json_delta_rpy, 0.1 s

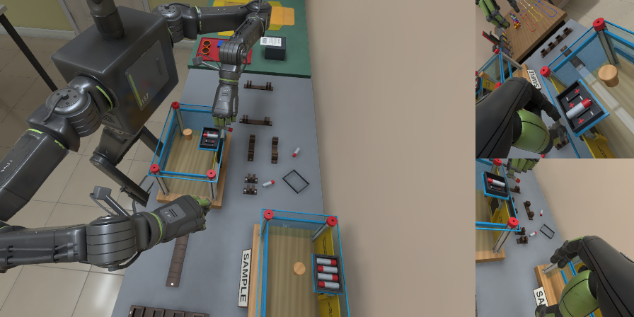R 392 -324 311, 4 9 -100, 42 90 9, 64, tips 15 7 124, 23 86 125, 7 86 125, -10 40 66, -21 39 60. L 314 26 248, 0 -1 -100, -21 98 -1, 2, tips 15 -35 124, 16 -58 125, 7 -45 63, -10 -43 56, -22 -42 51. Base. Camera 565 -474 892, -19 52 -83, 92 38 3

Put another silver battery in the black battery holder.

{"left": {"position": {"x": -10.0, "y": -13.7, "z": 2.1}, "rotation": {"roll": 0.0, "pitch": 0.5, "yaw": 1.2}, "grip": 0.01}}
